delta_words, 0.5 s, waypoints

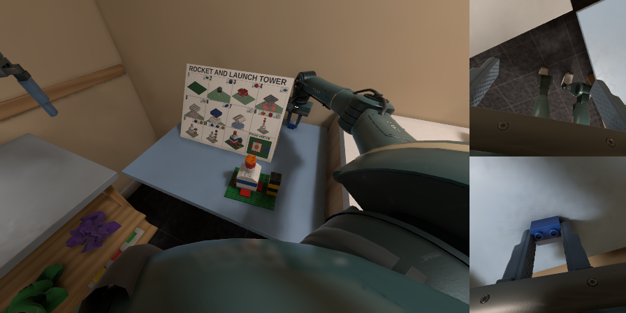R 279 435 644, 3 100 6, -85 -1 52, 31. L -445 169 274, -1 100 0, 87 1 50, 110. Base. Head -30 46. Camera 1255, 0 72 70, 100 0 0

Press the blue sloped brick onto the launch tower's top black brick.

R right 9 up 14 near 22 tipnear 1 cw 3 close 10 B500500500
